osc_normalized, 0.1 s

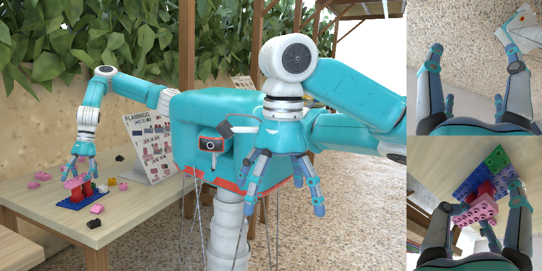R 416 -327 84, 26 11 -96, -40 92 0, 25, tips 0 -19 122, 76 0 122, 0 19 121, -75 0 122. L 402 432 273, 0 0 -100, 0 -100 0, 126, tips 0 73 123, 73 0 123, 0 -73 123, -73 0 123. Base. Camera 811 675 482, -68 -69 -24, -71 70 1

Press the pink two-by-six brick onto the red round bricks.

[0.000, 0.000, 0.000, 0.000, 0.000, 0.000, 0.84, 0.000, 0.000, 0.000, 0.000, 0.000, 0.000, 0.000, 0.000, 0.000, 0.000, 0.000, 0.000, 0.000, 0.000, 0.000, 0.000, 0.000, 0.000, -1.00, 0.000, 0.000, 0.000, 0.000, 0.000, 0.000, 0.000, 0.000, 0.000, 0.000, 0.000, 0.000, 0.000, 0.000, 0.000]
